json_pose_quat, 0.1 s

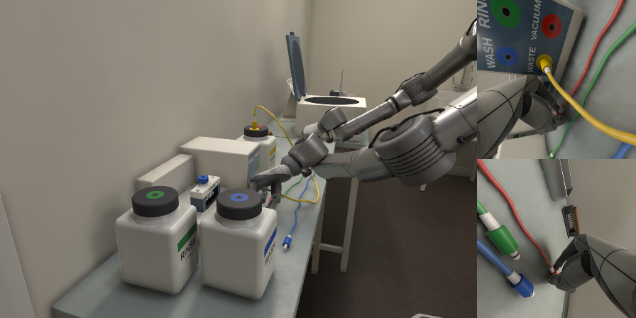R 590 -587 18, -11 -64 -76, 99 -17 0, 1, tips 16 38 134, 17 64 136, 7 47 72, -11 44 64. L 686 125 19, 3 65 -76, -100 5 0, 1, tips 17 -39 133, 17 -64 135, 7 -47 71, -11 -45 62. Base. Camera 530 874 452, 26 -91 -33, -96 -28 0
{"right": {"position": [0.590, -0.587, 0.018], "rotation": [0.223, 0.718, 0.605, -0.263], "gripper": 0.001, "thumb": [0.016, 0.038, 0.134], "index": [0.017, 0.064, 0.136], "middle": [0.007, 0.047, 0.072], "ring": [-0.011, 0.044, 0.064]}, "left": {"position": [0.686, 0.125, 0.019], "rotation": [0.249, -0.648, 0.679, 0.237], "gripper": 0.001, "thumb": [0.017, -0.039, 0.133], "index": [0.017, -0.064, 0.135], "middle": [0.007, -0.047, 0.071], "ring": [-0.011, -0.045, 0.062]}, "base": [0.000, 0.000, 0.000]}

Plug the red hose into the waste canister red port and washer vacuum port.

{"right": {"position": [0.593, -0.576, 0.051], "rotation": [0.216, 0.724, 0.603, -0.253], "gripper": 0.000, "thumb": [0.020, 0.067, 0.122], "index": [0.023, 0.034, 0.122], "middle": [0.007, 0.047, 0.069], "ring": [-0.011, 0.045, 0.061]}, "left": {"position": [0.677, 0.126, 0.034], "rotation": [0.256, -0.622, 0.702, 0.235], "gripper": 0.000, "thumb": [0.021, -0.075, 0.115], "index": [0.025, -0.026, 0.114], "middle": [0.007, -0.048, 0.068], "ring": [-0.011, -0.045, 0.061]}}
